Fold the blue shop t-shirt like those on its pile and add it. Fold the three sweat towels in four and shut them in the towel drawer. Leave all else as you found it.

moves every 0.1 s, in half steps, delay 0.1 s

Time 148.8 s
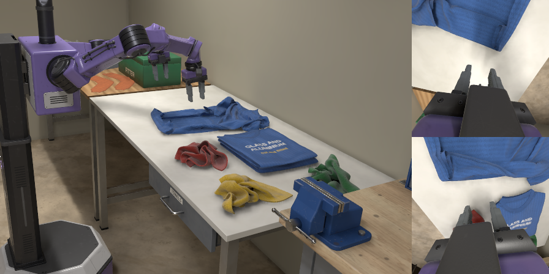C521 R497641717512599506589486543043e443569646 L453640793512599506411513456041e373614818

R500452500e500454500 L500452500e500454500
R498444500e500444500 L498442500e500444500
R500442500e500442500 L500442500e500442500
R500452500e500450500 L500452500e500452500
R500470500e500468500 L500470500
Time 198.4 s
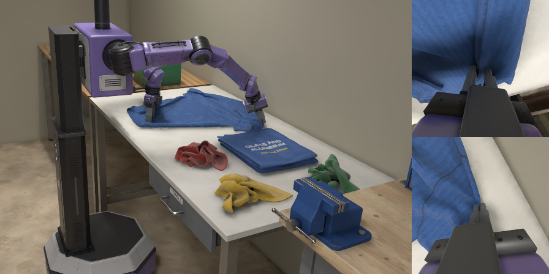C521 R575677758541588522591459494003e498585698 L443682756491599495485494401022e422626838

L500498494
L500498494500500500495
L500500494
L500500494500500500497
hold
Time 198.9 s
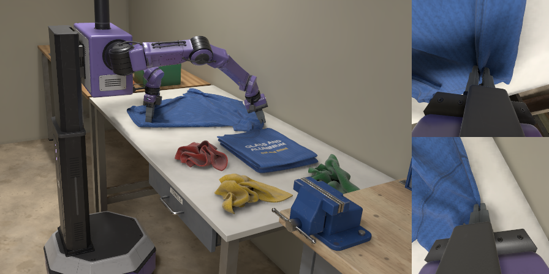C521 R575677758541588522591459494003e498585698 L442682754491599495485494401010e423626837

L498500494500500500497
hold
L498500494500500500495
hold
L500500494
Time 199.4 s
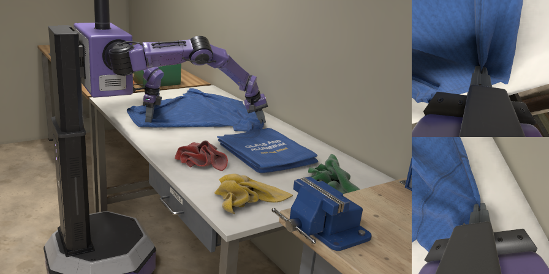C521 R575677758541588522591459494003e498585698 L442681753491599495485494401004e423626836

hold
hold
hold
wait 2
R498484506502504500500 L498496498498498500500
R497468516506510502500 L496492498496496500500
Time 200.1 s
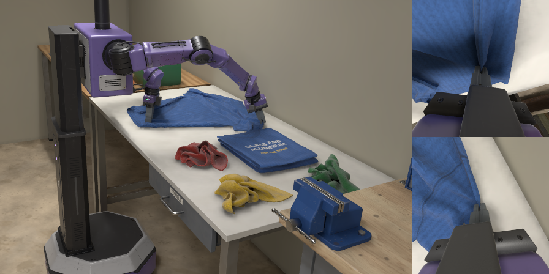C521 R575677758541588522591459494003e497585698 L442681753491599495485494401004e424626836

R493448526508516502500 L496488496494494500500
R490438535510520504500 L494486496494492498500e488504509
R488432539512524503500 L494486496494490498500
R486434541514524503500 L494488496492490498500
R486442541514526503500 L494488494492490498500
